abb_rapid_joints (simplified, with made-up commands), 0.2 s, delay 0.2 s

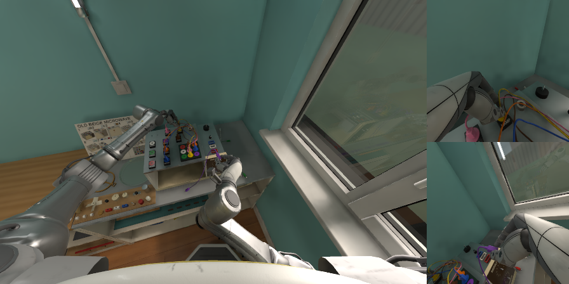R joints 1 6 -58 124 -56 -87 127, 474 -29 1141, 75 43 -50, 50 -87 0, 1, tips 16 38 135, 17 62 135, 7 48 69, -11 46 61. L joints 40 36 -34 79 52 -49 40, 784 217 1052, 2 -48 -88, -100 0 -2, 0, tips 17 -40 134, 18 -56 135, 7 -48 68, -11 -47 60. Torso joints 940. Base. Head 0 49. Camera 131 1 1636, 66 0 -75, 0 -100 0
T_ROB_R: MoveAbsJ [1.1,6.1,-58.4,124.0,-56.3,-87.1,127.4], v10, fine, tool0;
T_ROB_R: g_MoveTo 0.8;
T_ROB_R: Set_thumb [16.4,37.9,134.6];
T_ROB_R: Set_index [17.2,61.5,135.1];
T_ROB_R: Set_middle [7.3,48.3,68.6];
T_ROB_R: Set_ring [-10.6,45.9,61.1];
T_ROB_L: MoveAbsJ [39.8,36.3,-34.3,79.0,51.6,-48.7,40.2], v10, fine, tool0;
T_ROB_L: g_MoveTo 0.0;
T_ROB_L: Set_thumb [16.8,-39.8,134.0];
T_ROB_L: Set_index [18.1,-56.2,134.8];
T_ROB_L: Set_middle [7.0,-48.5,68.1];
T_ROB_L: Set_ring [-10.7,-47.0,60.2];
Set_torso [939.9];
Set_base [0.0,0.0,0.0];
Set_head [0.0,48.7];

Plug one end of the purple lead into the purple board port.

T_ROB_R: MoveAbsJ [1.9,8.3,-58.5,126.1,-55.0,-86.0,126.3], v50, fine, tool0;
T_ROB_R: g_MoveTo 0.0;
T_ROB_R: Set_thumb [14.4,47.0,131.8];
T_ROB_R: Set_index [18.3,53.7,133.1];
T_ROB_R: Set_middle [7.2,48.1,68.0];
T_ROB_R: Set_ring [-10.6,46.2,60.5];
T_ROB_L: MoveAbsJ [39.8,36.3,-34.5,78.8,51.5,-48.7,40.2], v20, fine, tool0;
T_ROB_L: Set_thumb [15.3,-33.3,133.5];
T_ROB_L: Set_index [17.1,-66.9,135.4];
T_ROB_L: Set_middle [7.0,-46.5,74.1];
T_ROB_L: Set_ring [-10.7,-43.9,66.3];
Set_head [-0.1,48.7];
